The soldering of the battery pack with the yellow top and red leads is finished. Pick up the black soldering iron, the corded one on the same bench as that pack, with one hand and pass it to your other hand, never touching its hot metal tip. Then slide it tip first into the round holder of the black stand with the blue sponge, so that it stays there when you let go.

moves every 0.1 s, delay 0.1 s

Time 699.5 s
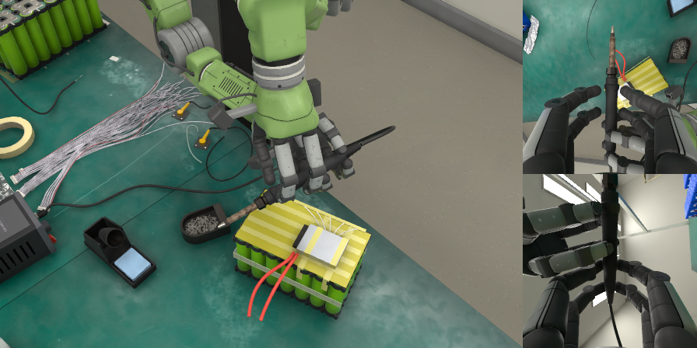C551 R524638363526450418540583462012t519486645i518515645m482512644r482488644e462678477 L509638357510596473464528589034t519526646i518476646m482475646r482525646e522615438

L489472507t500507501m500492501
R495500500501501499500 L488472504
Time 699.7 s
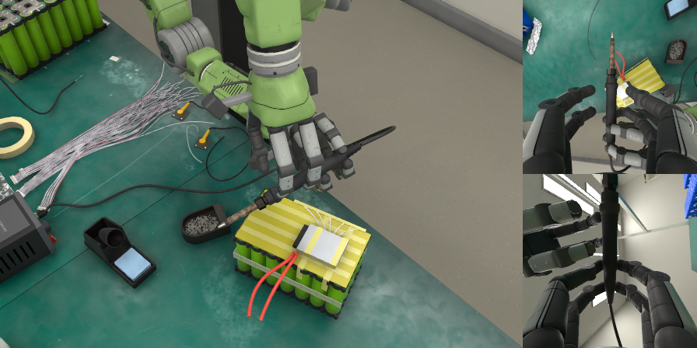C551 R524638363526450418540583462012t519486645i518515645m482512644r482488644e462678477 L507633358510596473464528589046t519531646i518469646m482469646r482531646e521610439

R487503497503503498500 L488477498498501500500i500498500
R479506494505506496500 L488484494497502501500
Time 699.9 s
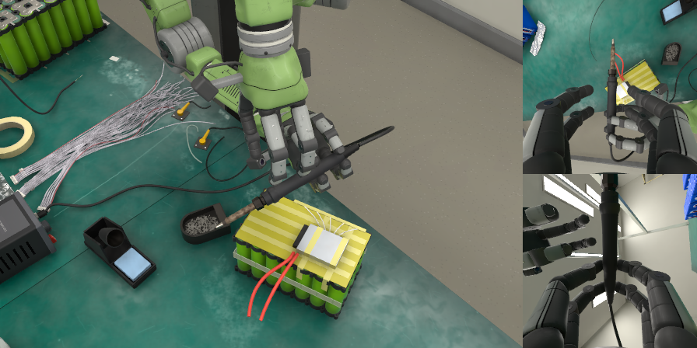C551 R522639363524451416540583462012t519486645i518515645m482512644r482488644e461678477 L505628357510596472465529589049t519533647i518468646m482468646r482532646e520606438

R472509492507508495500t499521489i500468482m500472485 L490490493497501501500m500499500
R467511490508510494500 L494494496498501501500
